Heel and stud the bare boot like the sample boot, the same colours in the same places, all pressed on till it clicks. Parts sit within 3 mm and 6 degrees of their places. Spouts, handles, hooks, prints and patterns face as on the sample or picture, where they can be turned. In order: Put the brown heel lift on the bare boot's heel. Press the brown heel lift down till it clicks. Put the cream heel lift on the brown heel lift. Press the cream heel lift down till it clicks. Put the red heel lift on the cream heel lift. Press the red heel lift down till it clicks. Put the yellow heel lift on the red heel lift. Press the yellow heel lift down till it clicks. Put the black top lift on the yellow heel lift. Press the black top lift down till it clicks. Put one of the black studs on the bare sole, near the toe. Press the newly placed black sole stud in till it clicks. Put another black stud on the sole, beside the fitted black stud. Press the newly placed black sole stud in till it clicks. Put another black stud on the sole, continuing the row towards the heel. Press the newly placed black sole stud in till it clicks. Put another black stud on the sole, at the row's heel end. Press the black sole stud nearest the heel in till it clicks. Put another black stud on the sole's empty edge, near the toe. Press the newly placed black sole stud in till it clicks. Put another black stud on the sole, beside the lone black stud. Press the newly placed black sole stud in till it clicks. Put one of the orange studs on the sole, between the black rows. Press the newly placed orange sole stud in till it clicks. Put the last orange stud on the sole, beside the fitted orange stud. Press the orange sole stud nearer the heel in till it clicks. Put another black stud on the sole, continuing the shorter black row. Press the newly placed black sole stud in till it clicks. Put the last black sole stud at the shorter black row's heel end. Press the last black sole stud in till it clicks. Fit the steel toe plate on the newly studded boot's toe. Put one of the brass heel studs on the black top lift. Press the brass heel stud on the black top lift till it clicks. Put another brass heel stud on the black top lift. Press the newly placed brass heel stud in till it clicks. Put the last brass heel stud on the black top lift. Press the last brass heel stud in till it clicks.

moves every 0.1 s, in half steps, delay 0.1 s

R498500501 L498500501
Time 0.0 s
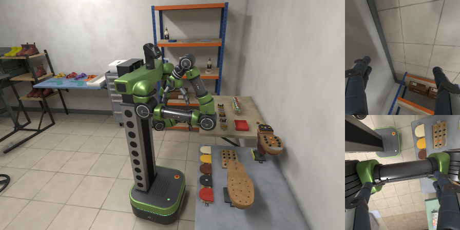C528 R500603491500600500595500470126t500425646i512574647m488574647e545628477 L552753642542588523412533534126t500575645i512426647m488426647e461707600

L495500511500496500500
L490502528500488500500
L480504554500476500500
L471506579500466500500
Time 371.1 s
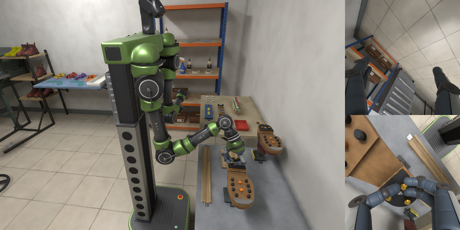C528 R571666426500600500433500574005t500488629i512511630m488508630e483653439 L506698632506588548421533449126t500575645i512426647m488426647e486652534

Rt500501500i500498499m500499500
hold
hold
R497502499i500499500
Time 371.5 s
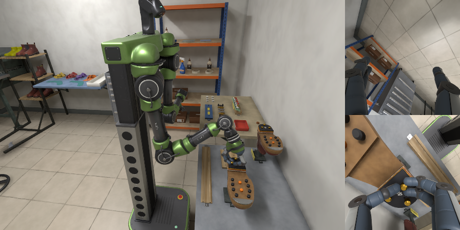C528 R571667426500600500433500574005t500488629i512510630m488508630e483653439 L506698632506588547421533449126t500575645i512426647m488426647e486652534

R497504499t500500499i500501500m500499500
Rt500499500i500502500m500502500
R497502499t500497500i500504500m500503500
Rt500496500i500504500m500505500
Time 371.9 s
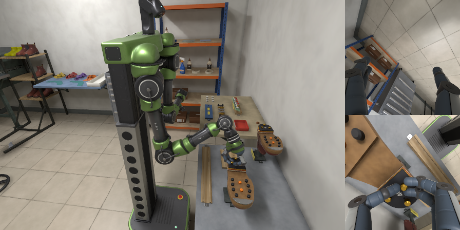C528 R571667426500600500433500574006t500487629i512512630m488509630e483653439 L506698632506588547421533449126t500575645i512426647m488426647e486652534

R497498499t500495500i500504500
R497494499t500495500m500503500
R497488499501500502500t500494501i500503500m500505500
R494476505507500506500i500504501m500507500
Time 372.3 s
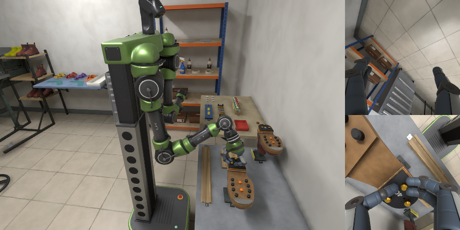C528 R570667426500600500433500574015t500482628i512516630m488513630e483653439 L506698632506588548421533449126t500575645i512426647m488426647e486652534

R486466513515500513500
R479468521523500520500
R474478525525500526500
R481492520524500522500i500501500
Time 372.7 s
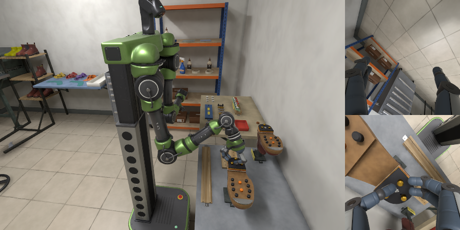C528 R568662429493599509433489573023t500479629i512519631m488520630e489652438 L506698632506588548421533449126t500575645i512426647m488426647e486652534

R487502510516500515500
R495508503509500509500
R497512499
R501520497
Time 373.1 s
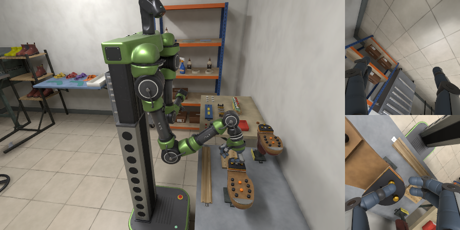C528 R566662431484597517435476572024t500479629i512520631m488520631e492651438 L506698632506588548421533449126t500575645i512426647m488426647e486652534

R502530495
R502538495
R502540495t500496504
R499536498t500493507
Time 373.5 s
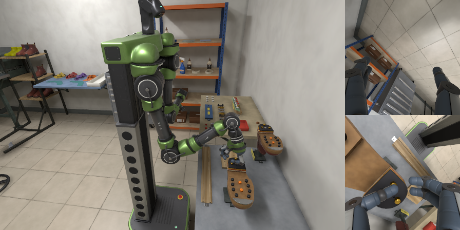C528 R567665430485597517435477572017t500486623i512520631m488520631e491651437 L506698632506588547421533449126t500575645i512426647m488426647e486652534

Rt500489509
Rt500486511
R493528503t500483513
Rt500481514
Rt500478515
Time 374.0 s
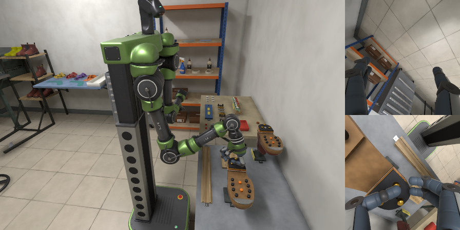C528 R568666429485598517434478572014t500488621i512520631m488520631e491652437 L506698632507588547421533449126t500575645i512426647m488426647e486652534

R492518506t500476516
R488498508t500475515
R489488510497500499500t500475514
R491484509485500487500t500477511
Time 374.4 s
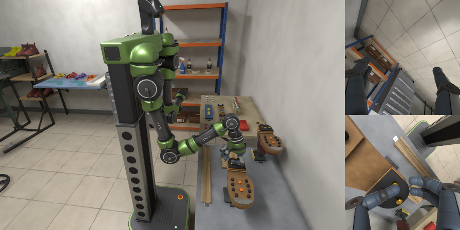C528 R567664430485597517434478572018t500485626i512520631m488520631e491652437 L505698632507588547421533449126t500575645i512426647m488426647e486652534

R494482510481500483500t500471506i500508500m500507500
R495476513t500462504i500516505m500516505
R497478537492494493500t500466509i500523516m500523516
R494486571496488495500t500487509i500527515m500527515
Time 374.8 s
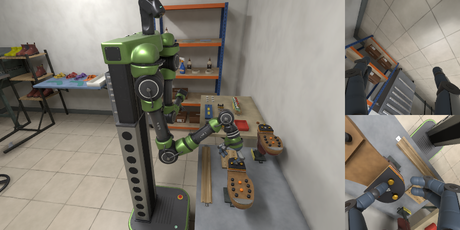C528 R566660432493599508433489574062t500450637i512529634m488529633e488652439 L506698632506588548421533449126t500575645i512426647m488426647e486653534

R492498605496482495500t500492507i500526510m500526510
R490508629497478493500t500490504i500527503m500527503
R490514638497476493500t500488502m500519501
R491518639497474493500t500490501i500516499m500516499
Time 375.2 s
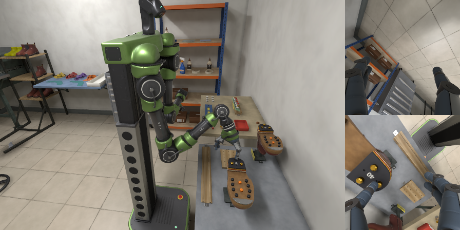C528 R566660449495600504426494567114t500432645i512563648m488563647e486652442 L506698632506588548421533449126t500575645i512426647m488426647e486652534

R491518635497476495500t500494500
R492518623497478495500t500497500m500504500
R492520605497480495500
R494524585498484496500
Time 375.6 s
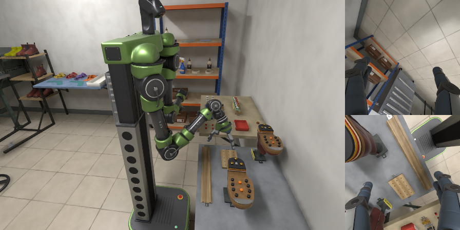C528 R565663471498600501417498556126t500425646i512574646m488574646e486652446 L506698632506588548421533449126t500575645i512426647m488426647e486652534

R495524560498488496500
R496526533499490498500
R497522512
R496514502
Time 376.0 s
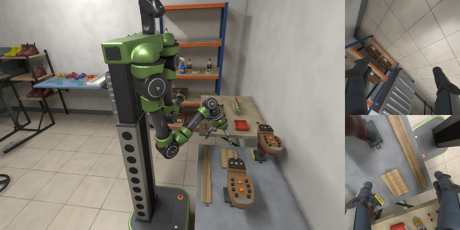C528 R564667481500600499413500550126t500425646i512574646m488574647e486652447 L506698632506588547421533449126t500575645i512426647m488426647e486652534

R497506499
hold
hold
hold
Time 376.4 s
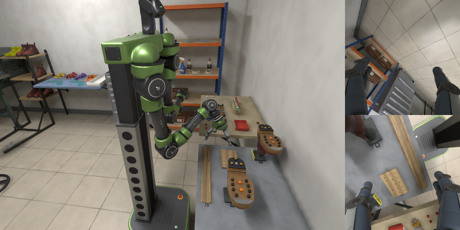C528 R564669481500600500413500549126t500425646i512574646m488574647e485652447 L506698632506588547421533449126t500575645i512426647m488426647e486652534

hold
hold
hold
hold
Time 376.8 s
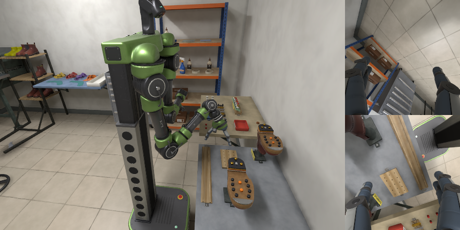C528 R564669481500600500413500549126t500425646i512574646m488574647e485652447 L506698632506588547421533449126t500575645i512426647m488426647e486652534

hold
hold
hold
hold
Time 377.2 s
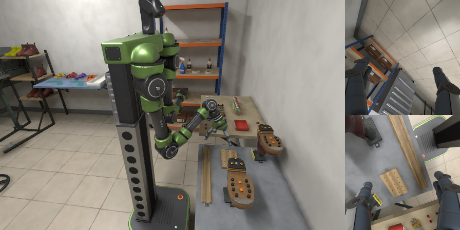C528 R564669481500600500413500549126t500425646i512574646m488574647e485652447 L506698632506588547421533449126t500575645i512426647m488426647e486652534

done
